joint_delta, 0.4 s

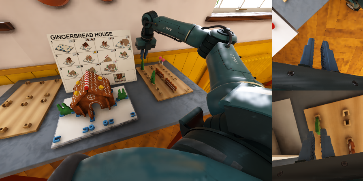R joints 107 53 -97 72 -90 87 31, 580 -405 116, 25 -6 -97, -23 -97 0, 13. L joints 167 61 -134 93 123 -115 136, 348 390 291, 0 1 -100, -94 -35 0, 15. Torso joints 251. Base. Head -32 43. Camera 100 -44 364, 62 -39 -68, -53 -85 0

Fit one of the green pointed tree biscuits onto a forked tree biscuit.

R476500496498493473500497 B500500500
